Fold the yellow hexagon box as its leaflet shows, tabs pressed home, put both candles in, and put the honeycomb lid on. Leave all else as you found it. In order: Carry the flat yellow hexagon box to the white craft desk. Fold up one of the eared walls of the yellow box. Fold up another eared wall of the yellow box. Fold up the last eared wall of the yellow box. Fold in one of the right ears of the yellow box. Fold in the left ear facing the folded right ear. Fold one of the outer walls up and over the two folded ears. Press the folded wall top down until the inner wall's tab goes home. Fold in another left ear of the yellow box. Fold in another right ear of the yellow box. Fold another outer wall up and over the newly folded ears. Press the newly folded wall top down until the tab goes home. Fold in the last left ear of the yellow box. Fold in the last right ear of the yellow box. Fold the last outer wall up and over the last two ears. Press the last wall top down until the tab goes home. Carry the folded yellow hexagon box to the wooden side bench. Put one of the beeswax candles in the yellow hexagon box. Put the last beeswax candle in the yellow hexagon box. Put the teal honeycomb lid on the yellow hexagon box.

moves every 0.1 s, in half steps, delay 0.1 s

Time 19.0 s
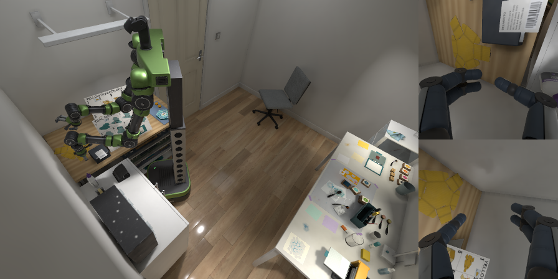C549 R266772496417553517447416502079t500451646i512548647m488548647e360757546 L295812462461585536562553442020t500519629i512482630m488482630e390768470

hold
L498500501
hold
hold
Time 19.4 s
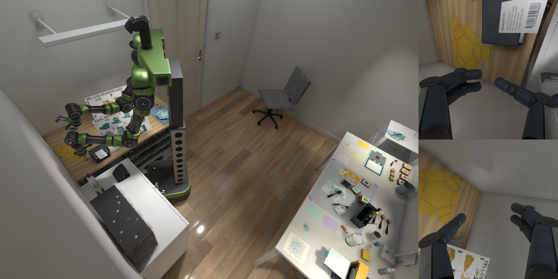C549 R266772496417553517447415502079t500451646i512548647m488548647e360757545 L295812462461585536562553442020t500519629i512482630m488482630e389768470

hold
hold
R481502527490498488500 L487500516499500498500
R456512553479498473500 L468502530497500497500
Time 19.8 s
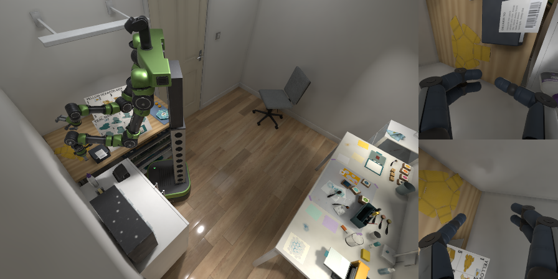C549 R266772496417553516446416502079t500451646i512548647m488548647e360757545 L295812462461585536562553442020t500519629i512482630m488482630e389768470

R428534582463504460500 L447510546496498495500
R415562597452510454500 L436518555495498494500
R413592598447520456500 L433530557495498494500
R422618590448528463500 L438540556493500495500
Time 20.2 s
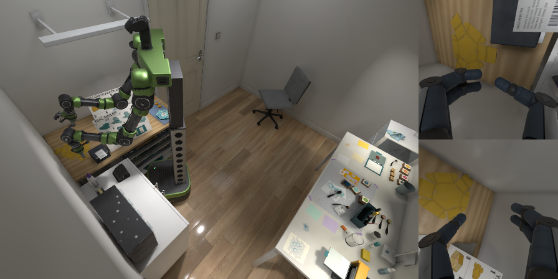C549 R253780509432574504429433521079t500451646i512548647m488548647e350755552 L285815469464587534564550441020t500519629i512482630m488482630e382765472

R442640571455532472500 L448550547495500497500
R458652552463530482500 L460554537496500498500
R476652534475522490500 L474556525
R487642522485514495500 L483554517499500498500
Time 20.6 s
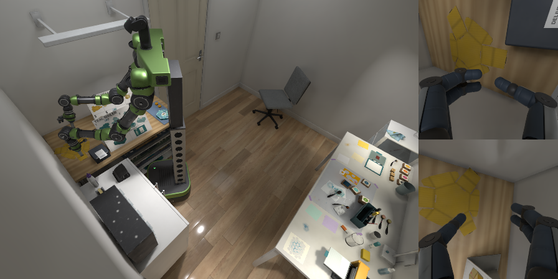C549 R242806521446584495425455549079t500451646i512548647m488548647e341753563 L276824477466589532565546440020t500519629i512482630m488482630e371758475

R493622511492508497500 L492552509
R498598504 L497546505
R503560503 L500530503
R506526500
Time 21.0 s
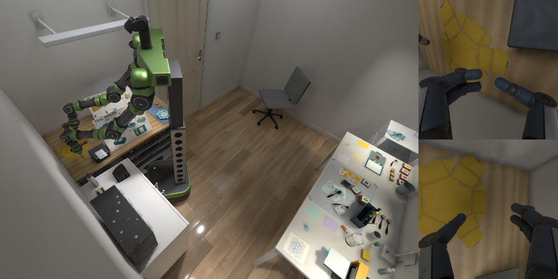C549 R240827523448585493427460555079t500451646i512548647m488548647e337749564 L274833479467589531565545439020t500519629i512482630m488482630e365754476

hold
hold
L504498499
hold
